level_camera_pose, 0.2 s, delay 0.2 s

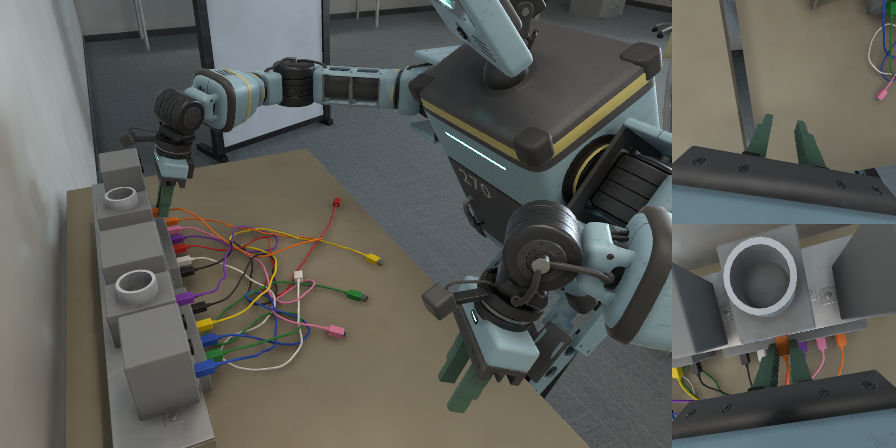R -359 544 932, -29 95 -12, -40 0 92, 16. L 136 484 414, -29 96 -1, -7 -1 100, 32. Base. Camera 680, 0 53 85, 100 0 0
R410636483471595488460500592016 L534621353471596499493499600032 B500500500

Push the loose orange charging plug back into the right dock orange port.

R411636483471595488460500592032 L533622355471596500496499600032
